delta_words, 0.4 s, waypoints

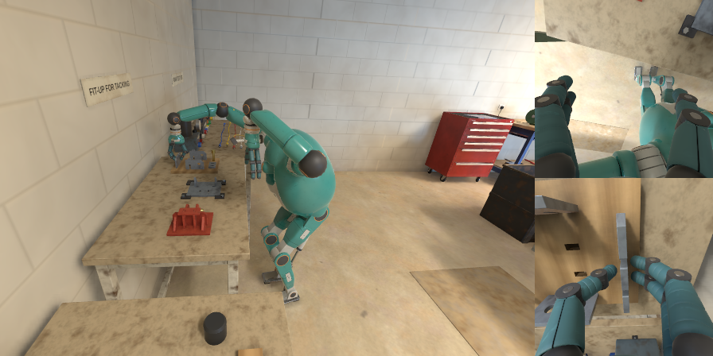R -510 561 1411, 0 100 1, -99 0 -11, 17, tips 0 -18 145, 12 17 147, -12 17 147. L -45 395 922, 0 100 0, -31 0 95, 126, tips 0 75 145, 12 -74 147, -12 -74 147. Base. Camera 619, 2 43 90, 100 -5 0

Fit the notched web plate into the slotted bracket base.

R down 12 tipaway 0 open 1t500500501i500500500m500500500 L right 0 B500500500
